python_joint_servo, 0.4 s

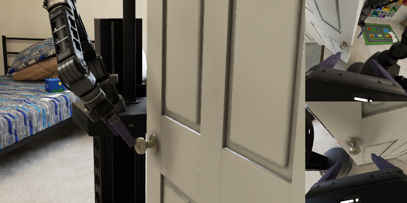R joints 13 16 -6 111 19 59 60, 448 -211 923, 0 57 -82, 100 0 1, 110. L joints -11 -43 5 131 17 73 127, 265 90 1172, 24 -60 -76, -90 -43 5, 110. Torso joints 528. Camera 1578 -642 1311, -88 41 -22, 42 91 1
right.servo_j([0.235, 0.277, -0.105, 1.940, 0.323, 1.033, 1.050])
right.gripper.move(0.110)
left.servo_j([-0.193, -0.749, 0.091, 2.292, 0.303, 1.281, 2.214])
left.gripper.move(0.110)
torso.move(0.528)

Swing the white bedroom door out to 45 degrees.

right.servo_j([0.268, 0.254, -0.132, 1.863, 0.301, 1.147, 1.029])
